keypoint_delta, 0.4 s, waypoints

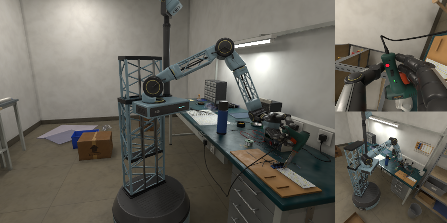R 593 324 877, 11 4 -99, -20 98 2, 32, tips 0 -27 175, 30 19 177, 0 28 177, -30 61 179. Base. Camera 548, 0 25 97, 100 0 0

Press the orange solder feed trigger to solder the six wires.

R500501500497515500503486500t500525491i500481492m500479493r500499500 B500500500
